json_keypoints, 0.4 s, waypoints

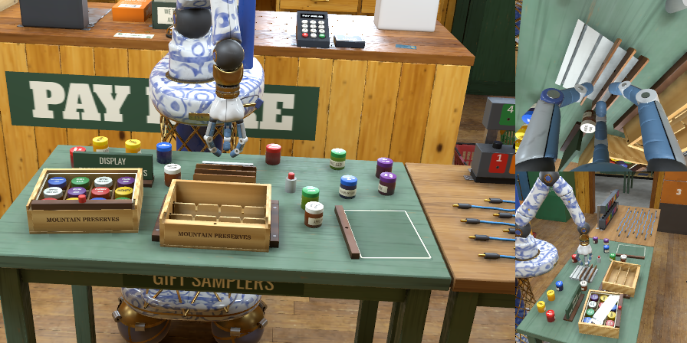R 387 124 89, -1 0 -100, 100 0 -1, 28, tips 0 -22 146, 19 11 147, -19 11 146. Base. Camera 1914 210 760, -90 0 -43, -2 100 4
{"arm": {"points": [388.0, 124.2, 209.1, 363.3, 124.2, 89.3, 410.9, 124.1, 88.9], "thumb": [0.0, -22.2, 146.4], "index": [18.6, 10.8, 146.7], "middle": [-18.9, 10.8, 146.4]}, "base": [0.0, 0.0, 0.000]}

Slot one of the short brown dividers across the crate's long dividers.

{"arm": {"points": [379.8, 123.2, 203.5, 355.1, 123.5, 83.6, 403.0, 123.2, 83.3], "thumb": [0.0, -22.2, 146.3], "index": [18.7, 10.8, 146.7], "middle": [-18.8, 11.4, 146.4]}, "base": [0.0, 0.1, 0.000]}
